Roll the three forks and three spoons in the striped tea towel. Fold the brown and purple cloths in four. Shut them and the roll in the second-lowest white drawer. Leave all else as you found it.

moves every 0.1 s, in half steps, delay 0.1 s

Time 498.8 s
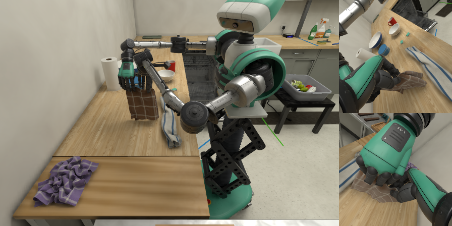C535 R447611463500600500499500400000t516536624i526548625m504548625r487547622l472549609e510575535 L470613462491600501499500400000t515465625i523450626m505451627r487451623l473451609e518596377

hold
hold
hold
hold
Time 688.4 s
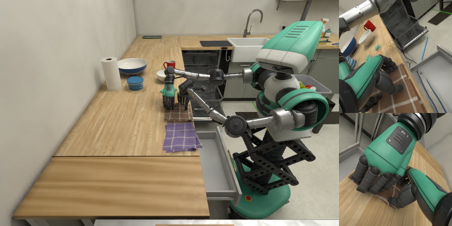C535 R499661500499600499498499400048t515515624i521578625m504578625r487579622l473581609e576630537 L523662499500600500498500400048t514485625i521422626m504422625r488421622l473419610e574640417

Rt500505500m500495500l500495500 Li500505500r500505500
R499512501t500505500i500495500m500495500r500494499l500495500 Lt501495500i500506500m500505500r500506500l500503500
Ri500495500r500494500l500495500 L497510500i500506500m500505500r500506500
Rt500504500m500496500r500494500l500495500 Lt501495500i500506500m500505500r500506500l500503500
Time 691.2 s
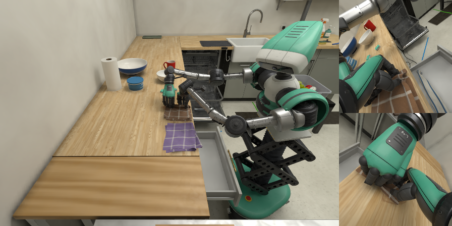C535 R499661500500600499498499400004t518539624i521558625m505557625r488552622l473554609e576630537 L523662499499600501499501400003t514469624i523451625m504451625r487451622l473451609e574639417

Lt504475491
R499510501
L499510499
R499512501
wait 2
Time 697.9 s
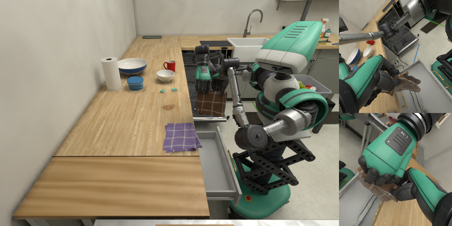C535 R546622473500600500499500400003t518540624i522559626m504557625r488552622l473554609e578627550 L569624472500600500498500400002t514469624i523452625m504451626r487452622l473451609e578629384

R538548483 L538548483
R529550483 L529550483
R519552488 L519550488
R512552490 L511552488
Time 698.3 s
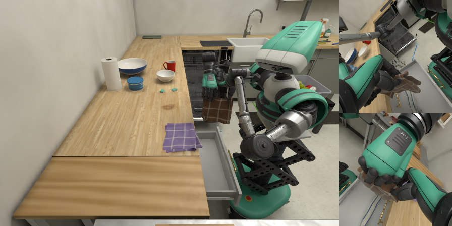C535 R554632469500600500499500400003t518540624i522559626m504557625r488552622l473554609e580634552 L578633468500600500498500400002t514469624i523452625m504451626r487452622l473451609e583635377

R508552491 L508554491e526538481
R507556490 L507556490e529540483
R505558491 L505558491
R507560493e517542502 L505560491
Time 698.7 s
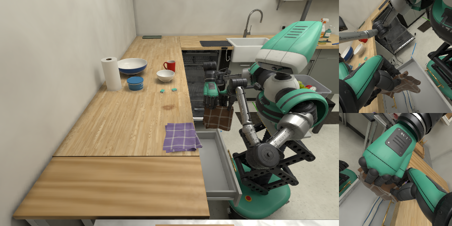C535 R556643467500600500499500400003t518540624i522559626m504557625r488552622l473554609e583641554 L579645466501600500498500400002t514469624i523452625m504451626r487452622l473451609e589643373

R505562494 L505564494
R504562493 L505564494r500501500
R504564493 L504564493
R505564494 L504564493
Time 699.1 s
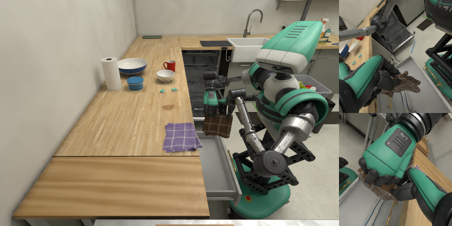C535 R557656465500600500499500400003t518540624i522559626m504557625r488552622l473554609e587649554 L580658464501600500498500400002t514469624i523452625m504451626r487452622l473451609e595649368

R505562494 L503564494
R503562494 L503562494
R503562494 L501560493
R503560494 L501560493
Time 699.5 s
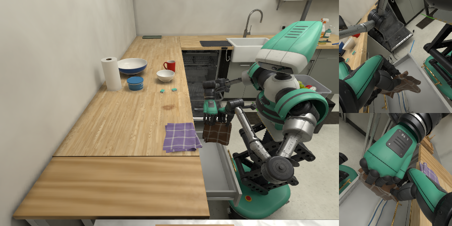C535 R558670464500600500499500400003t518540624i522559626m504557625r488552622l473554609e590655555 L581672463501600500498500400002t514469624i523452625m504451626r487452622l473451609e602653364

R501560493 L501560493
R501560493 L503560494
R503560494 L500560494
R503558494 L500560494
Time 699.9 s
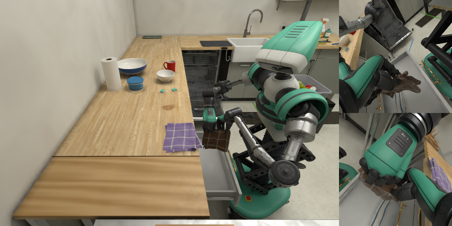C535 R558683462500600501499501400003t518540624i522559626m504557625r488552622l473554609e594660556 L581684461501600500498500400002t514469624i523452625m504451626r487452622l473451609e608655362

R503560494 L501560493
R501560496 L503560494
R501560496 L501560496
R501560496 L501560496
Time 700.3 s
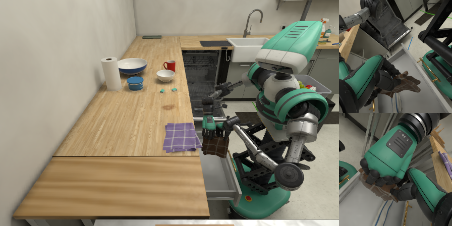C535 R558696461500600501499501400003t518540624i522559626m504557625r488552622l473554609e597664555 L581697460501600500498500400002t514469624i523452625m504451626r487452622l473451609e613658361

R503560494 L500560494
R501560496 L501560496
R501560496499500501500 L500560497
R500560497 L500560497
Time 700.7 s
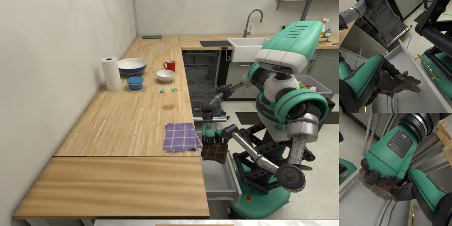C535 R558709460500600501499501400003t518540624i522559626m504557625r488552622l473554609e600668554 L582710459501600500498500400002t514469624i523452625m504451626r487452622l473451609e617661361

R500560497 L500562497
R500556497 L499558499
R501548499 L499548499
R500534500 L499534499
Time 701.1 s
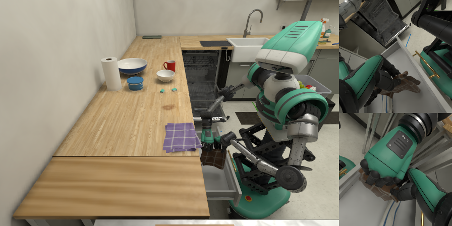C535 R558721460500600500499500400003t518540624i522559626m504557625r488552622l473554609e603671552 L582723459501600500498500400002t514469624i523452625m504451626r487452622l473451609e619664362

R500518500 L500518500
hold
hold
hold
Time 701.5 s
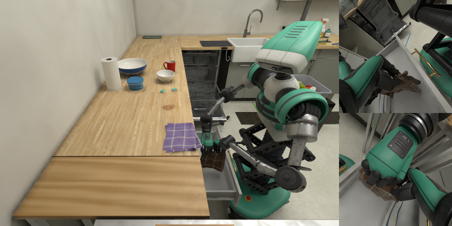C535 R558726460500600500499500400003t518540624i522559626m504557625r488552622l473554609e604673551 L581728459500600500498500400002t514469624i523452625m504451626r487452622l473451609e619665363

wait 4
R500506503 L500506503
R499514507 L500512508499498501500
R499522513499502499500 L501522514
R501526517 L499526516
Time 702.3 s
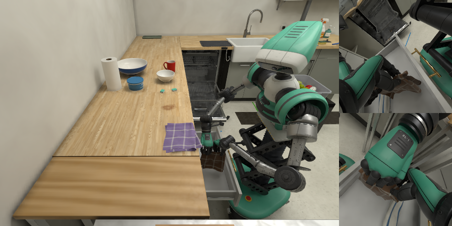C535 R558728461500600500499500400003t518540624i522559626m504557625r488552622l473554609e604673551 L581729460500600500499500400002t514469624i523452625m504451626r487452622l473451609e619666364

R501528520 L499528518501500501500
R501526523 L501524523
R501524525 L501522525e490514520
R500522527 L500522527
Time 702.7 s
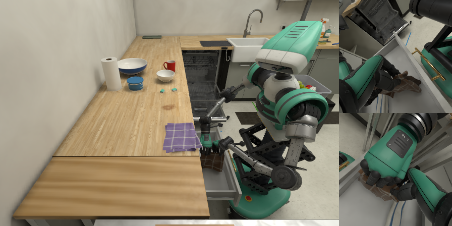C535 R558734465500600500498500400003t518540624i522559626m504557625r488552622l473554609e607674553 L581735464500600500499500400002t514469624i523452625m504451626r487452622l473451609e619670368

R498520528 L500520530
R498520531e505494518 L501520531
R501520531 L500520530
R501520531 L500518530
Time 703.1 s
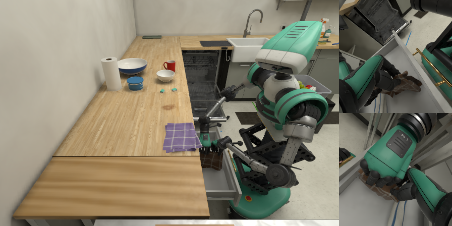C535 R558738471500600500498500400003t518540624i522559626m504557625r488552622l473554609e609674556 L581740470500600500499500400002t514469624i523452625m504451626r487452622l473451609e617673373

R501520531 L500520530
R500520530 L501520531
R500520530 L500520530
R501520528 L500520530
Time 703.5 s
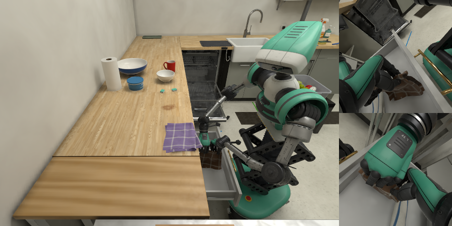C535 R558743478500600500498500400003t518540624i522559626m504557625r488552622l473554609e611673560 L581744477499600500499500400002t514469624i523452625m504451626r487452622l473451609e616677379

R501520528 L501520528
R500520530 L501520528
R500520530 L501520528
R500520530 L500520530
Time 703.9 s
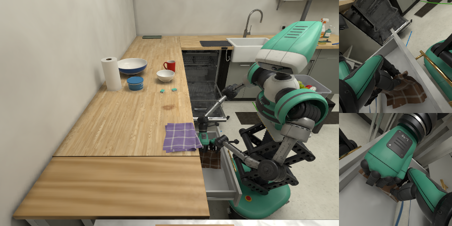C535 R558747484500600500498500400003t518540624i522559626m504557625r488552622l473554609e613673562 L581749483499600500499500400002t514469624i523452625m504451626r487452622l473451609e615680385

R501520528 L500520530500498500500
R500520530 L500520530
R500520530 L501520531
R500520530 L500518530
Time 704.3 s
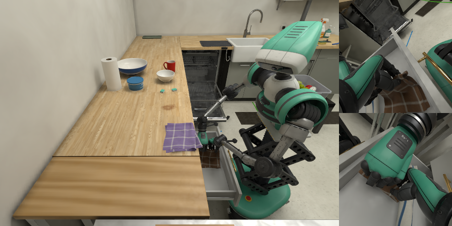C535 R558751490500600500498500400003t518540624i522559626m504557625r488552622l473554609e615673563 L581753489500600500499500400002t514469624i523452625m504451626r487452622l473451609e614682391

R500520530 L500518530
R500520530 L500518530
R500518530 L501518531
R501518531 L500518530
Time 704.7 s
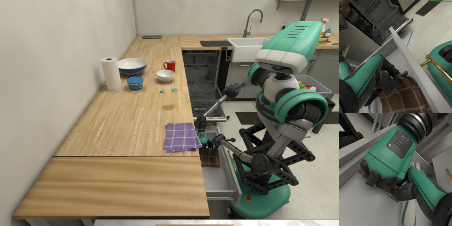C535 R558756496500600500498500400003t518540624i522559626m504557625r488552622l473554609e616673564 L581757495500600500499500400002t514469624i523452625m504451626r487452622l473451609e613684398

R501518531 L500518530
R501520531 L500520530
R500518530 L501518531
R500518530 L501518531
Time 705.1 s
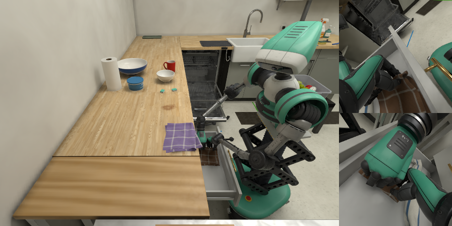C535 R558760503500600500498500400003t518540624i522559626m504557625r488552622l473554609e618673565 L581761502500600500499500400002t514469624i523452625m504451626r487452622l473451609e613685405

R500518530 L501518531
R501518531 L500518530
R501518531 L500518530
R500518530 L500518530
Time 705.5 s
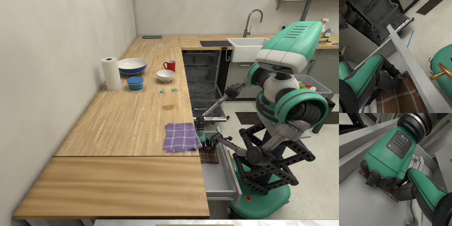C535 R558764509500600500498500400003t518540624i522559626m504557625r488552622l473554609e619674566 L581765508500600500499500400002t514469624i523452625m504451626r487452622l473451609e613686413

R500520530 L501518531
R501518528 L500516530
R501514525 L501512525
R499510518 L501510517
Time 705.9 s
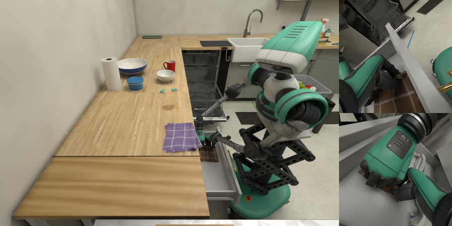C535 R558768515500600500498500400003t518540624i522559626m504557625r488552622l473554609e620674565 L581769514500600500499500400002t514469624i523452625m504451626r487452622l473451609e612685421

R499504510 L500506508
hold
hold
R500500500
hold
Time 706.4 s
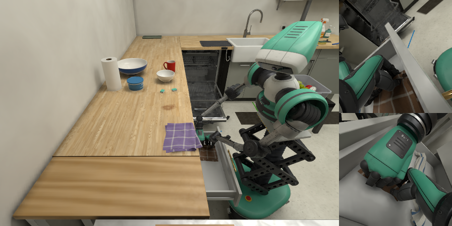C535 R558769517500600500498500400003t518540624i522559626m504557625r488552622l473554609e620674565 L581770516499600500499500400002t514469624i523452625m504451626r487452622l473451609e612685424

hold
R500502500 L500502500
R500506500 L501506501
R500508503 L500506503
R500510503 L501506501
R500510500
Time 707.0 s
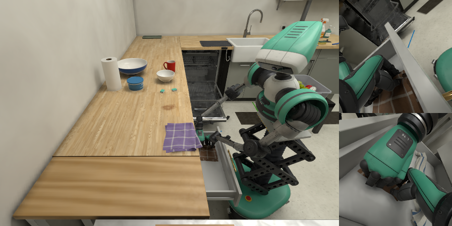C535 R558770517500600500498500400003t518540624i522559626m504557625r488552622l473554609e620675565 L581770516499600500499500400002t514469624i523452625m504452626r487453622l473451609e612685425

L501504499
L501502499
R501504501
R501502501
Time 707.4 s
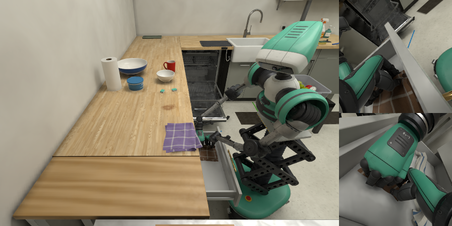C535 R558770517500600500498500400003t518540624i522559626m504557625r488552622l473554609e619675564 L581770516499600500499500400002t514469624i523452625m504452626r487453622l473451609e612685425

hold
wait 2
Rt499518492i499489496m500497498r499502500l499502500 L501502501t503477492i497510495m500505496r500498500l499497501
R500502503t498502498i499501499m500506500r499512501l498511501 L500502503t502492497i498495500m500491499r500492500l497489502
R500502506t497483500i499514499m500517500r500522500l499517501 L502502504t501509500i498479501m500477500r499473502l498477501
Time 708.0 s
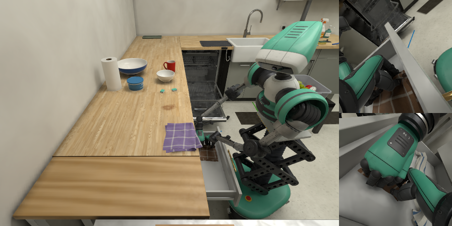C535 R558770518500600500498500400003t518540624i522559626m504557625r487553622l472555609e620675564 L581770517499600500499500400003t514468624i523451625m504451626r487452622l472450610e612685425

R500502506t497476501i499518500m500515500l500521500 L500500506t501516501i499477501m500476500r500473500l500476500
R502502504t498474501i500518500m500517500r501510499l501515499 L500500506t501520501i498480499m500483499
R502502504t500487500i500513500m499513500r500507499l501510499 Lt500511500i499487499m500490499r501491498l501492499
Rt500497499i500509499m499510500 L500500503t500503500l501495499
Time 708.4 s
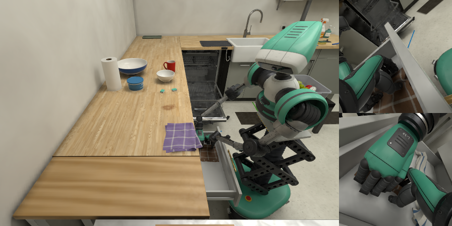C535 R558770519500600500498500400045t515516625i521576625m504575625r488573622l472577610e620675565 L582770518499600500499500400041t515483625i521427625m504426625r487424622l471425610e612685426

R500500503t500501500m499506501 L500500506i500497500r500499500l501496499
R499502504i500502500 L500498506
R500502506i500497501 L500498506
R500502506i500495501m500500501 L500500506
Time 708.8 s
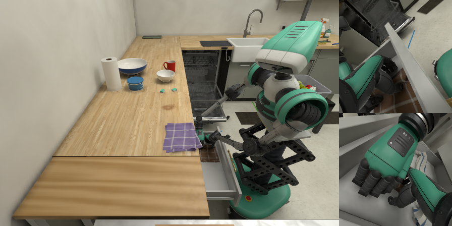C535 R558770519500600500498500400052t515516624i521583625m504582625r487578621l473580609e620675565 L582770518499600500499500400047t515484625i521422625m504422625r487422622l472420609e612684427

R500502506m500499501 L500502506
R500502506i500496500m501497500 L500502506
R499504507m501497500 L500504506
R500504508i500497500m501496500
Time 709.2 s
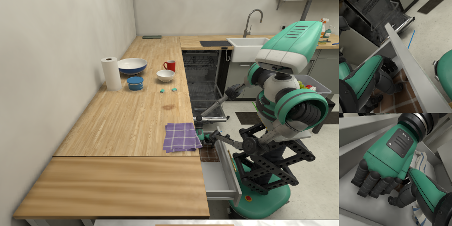C535 R558770520500600500498500400049t515516624i521578625m504581625r487578621l473580609e620675565 L582771520499600500499500400047t515484625i521422625m504422625r487422622l472420609e612684429

L500504503
R500502506501500499500m500497501 Lt500499499
Rm500497501 L500502503501500499500
Lt500498499
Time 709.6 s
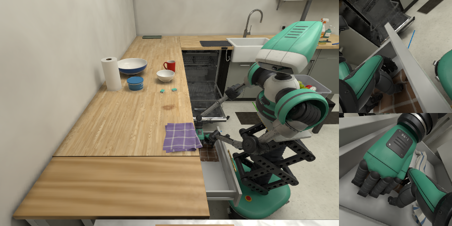C535 R558770521500600500498500400047t515516624i521576625m504578625r487578621l473580609e620675565 L581771520499600499499499400048t515485624i521422625m504422625r487422622l472420609e612684430

Lt500497500
Ri500501500
R502500504m499499500 L500498500
R502494504 L500492500
R501486501 L500484500e487496485
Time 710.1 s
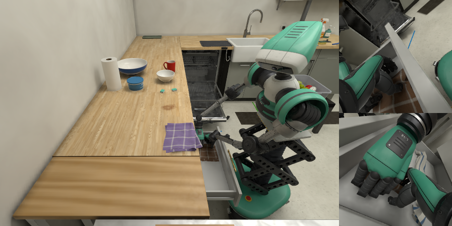C535 R558770521500600500498500400046t515516624i521576625m504577626r487578621l473580609e620675565 L581771520500600500499500400046t515483624i521422625m504422625r487422622l472420609e612684430

R500474500 L500474500t499500500e476492478
R498462496m500501500 L500462497t500501500e470488470
R497450494 L500450494e473490464
R498438487 L497436486
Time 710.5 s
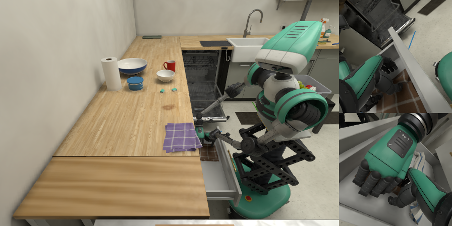C535 R558765521500600500498500400046t515516624i521577625m503576626r487578621l473580609e621673569 L582766520500600500499500400045t515483624i521422625m504422625r487422622l472420609e608683426

R496426480 L496426478
R496418469 L496418469
R494416459 L493416461
R497434465 L494434465
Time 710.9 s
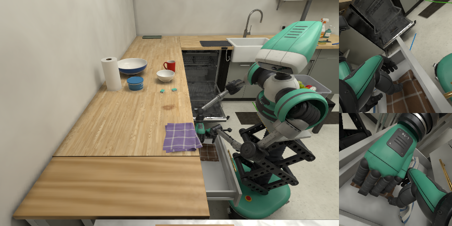C535 R557750517500600500498500400046t515516624i521577625m503577626r487578621l473580609e622668575 L581751516499600500499500400046t515483624i521422625m504422625r487422622l472420609e604681415

R498466482 L498468482
L501492496
L500500500
hold
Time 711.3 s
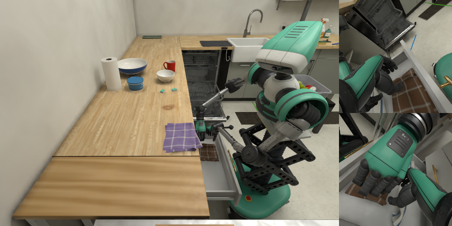C535 R557742512500600500498500400046t515516624i521577625m503577626r487578621l473580609e621666576 L580742511500600500499500400046t515483624i521422625m504422625r487422622l472420609e603680408

hold
R501508490 L501508490
R502520480 L501518482
R503532470 L502532472
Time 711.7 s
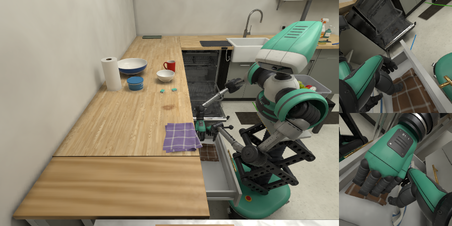C535 R557742512500600500498500400046t515516624i521577625m503577626r487578621l473580609e621666576 L580743511500600500499500400046t515483624i521422625m504422625r487422622l472420609e603680408

R501542466 L503542467500502500500
R501546466 L501550466
R502550469 L500550470
R500550473499498501500 L500552473
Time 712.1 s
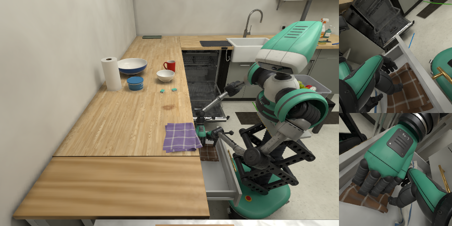C535 R557751505501600500498500400046t515516624i521577625m503577626r487578621l473580609e619671570 L581751504500600500499500400046t515483624i521422625m504422625r487422622l472420609e605681404

R502552477 L500554476
R501554482 L501556482
R499556486 L501554487
R500546492 L501546493
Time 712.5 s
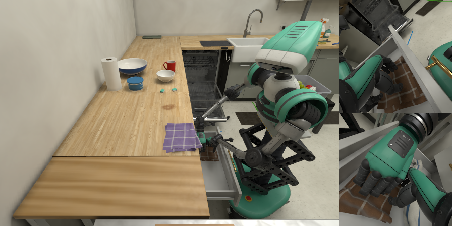C535 R557762501500600499499499400046t515516624i521577625m503577626r487578621l473580609e618676562 L580763500500600500499500400046t515483624i521422625m504422625r487422622l472420609e608682404

R501532496e492506482 L500534497
R501516499 L501518499
hold
hold
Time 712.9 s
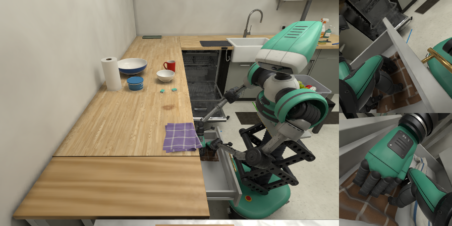C535 R557769499500600499499499400046t515516624i521577625m503577626r487578621l473580609e616678557 L581770498500600500499500400046t515483624i521423625m504422625r487422622l472420609e609683407

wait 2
R500502500 L500500500
L500502500
R500504500
L500502500
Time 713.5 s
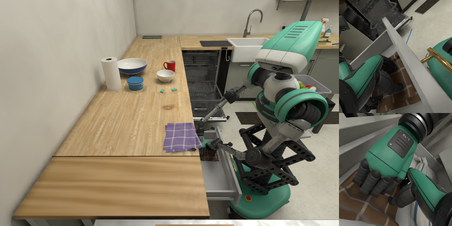C535 R557770499500600499499499400046t515516624i521577625m503577626r487578621l473580609e616678557 L581770498500600500499500400046t515483624i521422625m504422625r487422622l472420609e609683407

R500504500 L500504500
R500504500 L500504500
R500504497t500501500m501500500 L500504497
R500504494 L498504493
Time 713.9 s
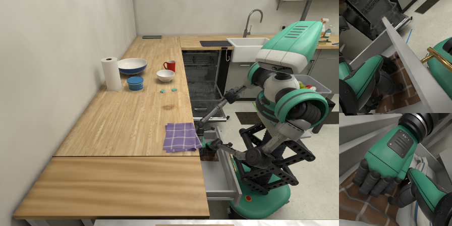C535 R557770499500600499499499400046t515516624i521577625m504577626r487578621l473580609e616678556 L581771499500600500498500400046t515483624i521423625m504423625r487422622l472420609e609683407

R501504490m501501500 L500504489m500500501
R501502487i500501500 L499504486
R501502484 L499504483t500501501
R501502482m500501500 L499504480i501501501
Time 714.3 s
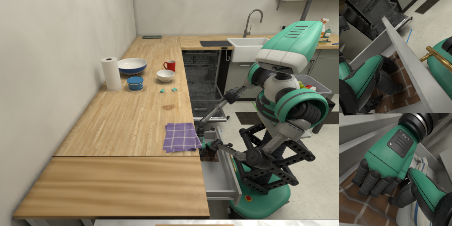C535 R557770498500600500499500400046t515516624i521577625m505577625r487578621l473580609e616678556 L581771497500600500499500400046t515483624i521422625m504422625r487422622l472420609e609683406

R501502482m499501500 L501504479
R501502482t501502500 L502504480
R499502483 L499504480i500501500
R501502482 L499504480t500502500
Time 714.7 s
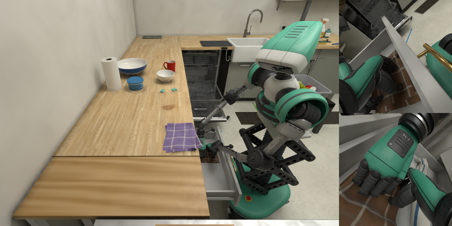C535 R557770494500600500499500400047t515516624i521577625m504577625r487578621l473580609e615679554 L581771494500600501499501400046t515483625i521423626m504422626r487422622l472420609e609683403

R501502482 L501504479m500501500
R502502483i501501500 L502504480
R502504486 L501504482i500500499
R502502489 L501504487t500501499
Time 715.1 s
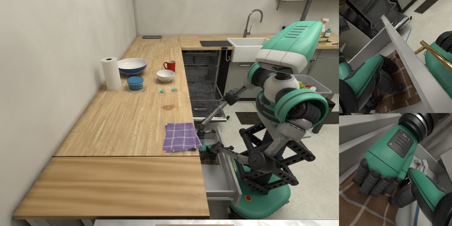C535 R557770491500600500499500400046t515516624i521577625m504577625r487578621l473580609e614679552 L580771490500600500499500400046t515484625i521423626m504423626r487422622l472420609e610683400

R502502491 L501504490
R501504493 L500504492
hold
Ri499500500
